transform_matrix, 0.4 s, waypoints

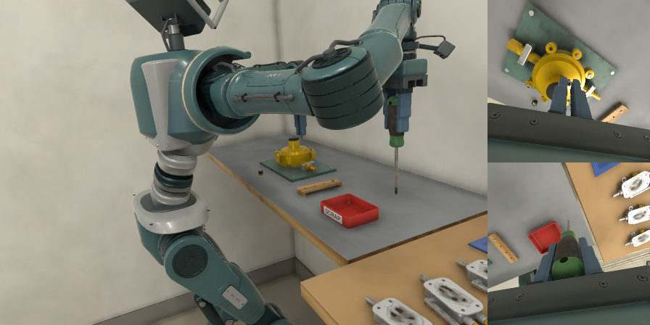R 319 -418 229, -2 -1 -100, -32 -95 2, 32. L 444 72 126, 0 -1 -100, 27 -96 1, 8. Base. Camera -234 -866 380, 41 87 -29, 88 -45 -11
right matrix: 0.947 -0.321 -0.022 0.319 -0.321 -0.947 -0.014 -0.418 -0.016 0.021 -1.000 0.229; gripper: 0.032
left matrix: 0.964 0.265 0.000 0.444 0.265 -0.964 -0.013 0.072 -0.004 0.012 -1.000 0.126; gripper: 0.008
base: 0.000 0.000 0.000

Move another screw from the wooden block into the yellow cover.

right matrix: 0.947 -0.321 -0.022 0.319 -0.321 -0.947 -0.014 -0.417 -0.016 0.021 -1.000 0.230; gripper: 0.000
left matrix: 0.782 0.623 0.000 0.464 0.623 -0.782 -0.012 0.119 -0.007 0.009 -1.000 0.096; gripper: 0.000
